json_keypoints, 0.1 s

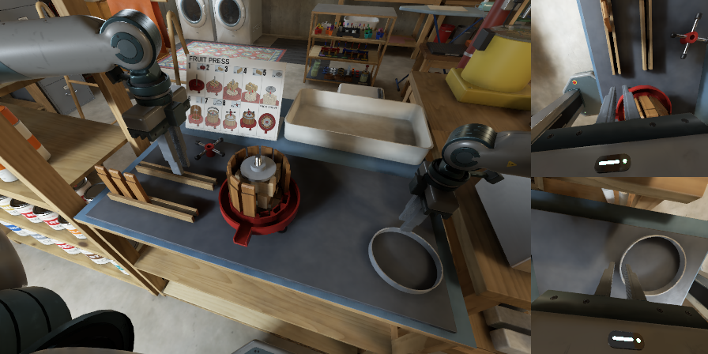R 559 -245 60, 1 0 -100, -100 1 -1, 24. L 444 325 221, -1 -1 -100, 100 -1 -1, 16. Base. Head 17 46. Camera 132 23 583, 66 20 -72, 29 -96 0
{"right": {"points": [557.8, -245.5, 180.4, 580.6, -245.4, 60.5, 536.8, -245.1, 60.2]}, "left": {"points": [444.6, 325.9, 341.1, 461.7, 324.7, 221.0, 425.9, 325.1, 221.3]}, "base": [0.0, 0.0, 0.000], "head": [0.290, 0.802]}

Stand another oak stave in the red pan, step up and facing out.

{"right": {"points": [557.9, -245.0, 180.4, 580.6, -245.1, 60.5, 536.8, -244.8, 60.2]}, "left": {"points": [440.7, 402.2, 320.1, 465.0, 402.2, 200.1, 416.2, 402.7, 200.1]}, "base": [0.0, 0.1, 0.000]}
